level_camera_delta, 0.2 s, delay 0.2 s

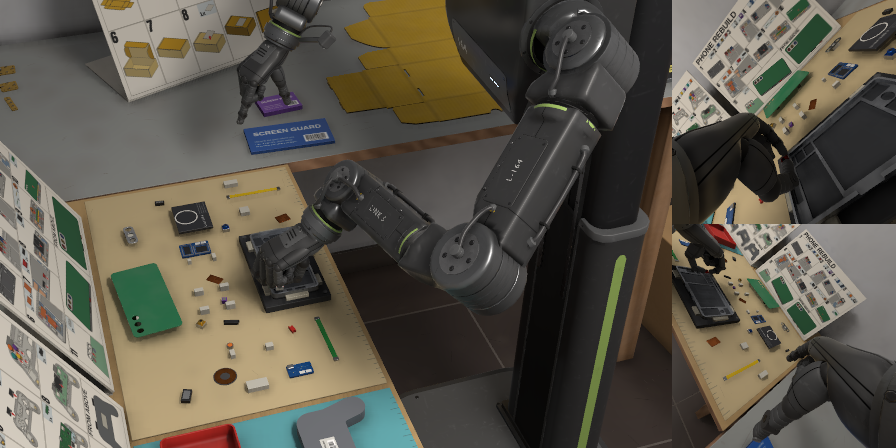R -125 951 1553, 0 100 0, -77 0 -64, 61, tips 13 -11 103, 13 89 104, 5 37 62, -9 34 56, -18 32 50. L -91 1057 1212, -12 99 -8, 94 14 30, 2, tips 15 -27 90, 16 -48 91, 5 -37 58, -8 -34 52, -18 -33 47. Base. Camera 1084, 0 61 79, 100 0 0

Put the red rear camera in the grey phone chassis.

R500500500500500500499t500500500i500500500m500500501r500500501l500500500 L498506500500500501498t499498499i501502499m500500501r500500500l500499499 B500500500
